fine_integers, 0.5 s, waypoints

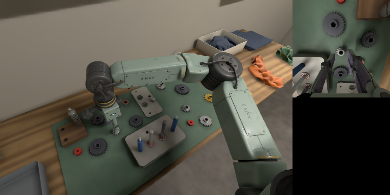R 689 167 915, 0 0 -100, 100 -2 0, 36. Base. Camera 369 227 1421, 54 -37 -75, -55 -83 1
68906,16662,91475,22375,22020,-17,3598,0,0,0

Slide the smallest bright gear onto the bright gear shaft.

68855,16624,88384,22378,22025,-27,3596,-21,-17,-2
